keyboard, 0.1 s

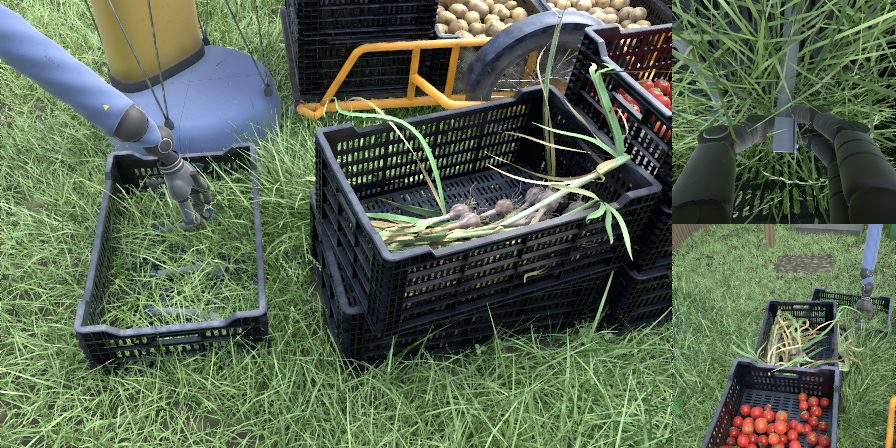R -335 1153 1170, 27 96 2, 5 -4 100, 15, tips 0 -19 176, 15 17 175, -15 21 178. Camera 1251, 1 71 71, 100 -2 0

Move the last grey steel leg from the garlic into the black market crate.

> d3 f8 j2 x15
